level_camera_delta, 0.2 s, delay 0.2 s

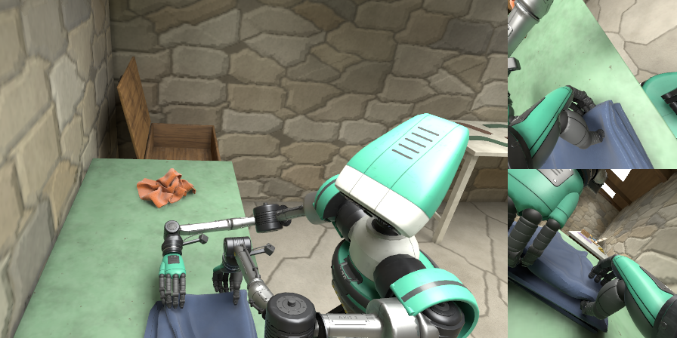R -124 889 800, 13 83 -54, 18 -56 -81, 46, tips 14 14 124, 21 75 125, 4 75 125, -13 75 122, -28 77 110. L 34 890 837, 10 93 -35, 27 -36 -89, 42, tips 15 -18 124, 21 -75 126, 4 -75 125, -13 -76 122, -28 -78 109. Base. Camera 1750, 5 47 88, 99 -11 0

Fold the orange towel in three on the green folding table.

R497480514500500500485t501504500i500500500m500500501r500501500l501501500 L497476508500500500499t500500500i500500500m500500500r500500500l500500500 B500500500
